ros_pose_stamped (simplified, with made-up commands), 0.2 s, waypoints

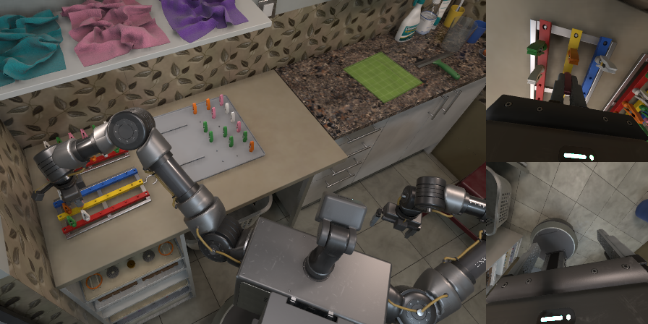R 386 -244 882, 0 0 -100, 0 -100 0, 110. L 72 772 922, 0 0 -100, 62 78 0, 11. Base. Camera -297 114 1977, 56 16 -81, 34 -94 6
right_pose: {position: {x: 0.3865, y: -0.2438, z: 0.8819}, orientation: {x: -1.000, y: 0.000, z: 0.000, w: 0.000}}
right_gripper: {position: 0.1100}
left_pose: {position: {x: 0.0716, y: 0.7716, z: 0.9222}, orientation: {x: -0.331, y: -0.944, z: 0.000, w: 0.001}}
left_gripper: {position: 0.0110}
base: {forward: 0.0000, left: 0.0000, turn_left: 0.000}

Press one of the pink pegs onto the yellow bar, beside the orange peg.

right_pose: {position: {x: 0.3866, y: -0.2440, z: 0.8818}, orientation: {x: -1.000, y: 0.000, z: 0.000, w: 0.000}}
left_pose: {position: {x: 0.0723, y: 0.7709, z: 0.9037}, orientation: {x: -0.331, y: -0.944, z: 0.000, w: 0.001}}
left_gripper: {position: 0.0000}
